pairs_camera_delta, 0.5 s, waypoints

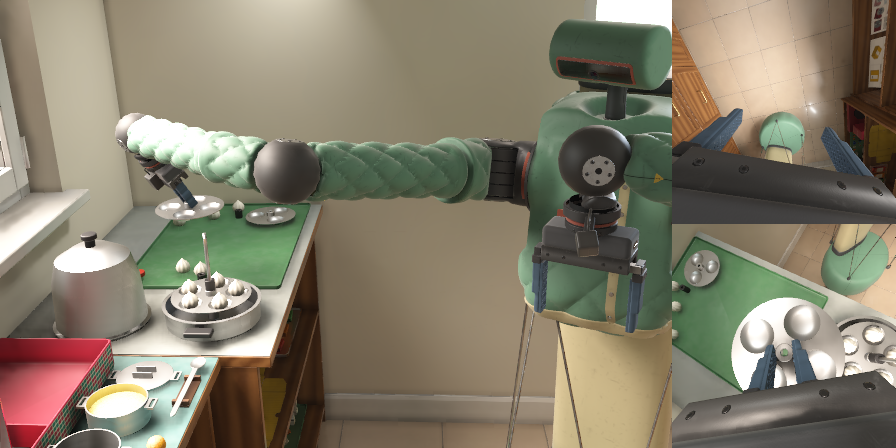R -344 -56 1866, 44 68 58, 58 28 -77, 23. L 330 116 1061, 5 93 36, -84 -16 52, 110. Base. Camera 830, -5 -93 -36

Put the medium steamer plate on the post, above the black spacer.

R: position x=+34 y=+4 z=-97 rotation rx=-0.3 ry=+0.8 rz=+0.2 grip=-23 | L: position x=+0 y=+0 z=+0 | base forward=+0 left=+0 turn_left=+0.0
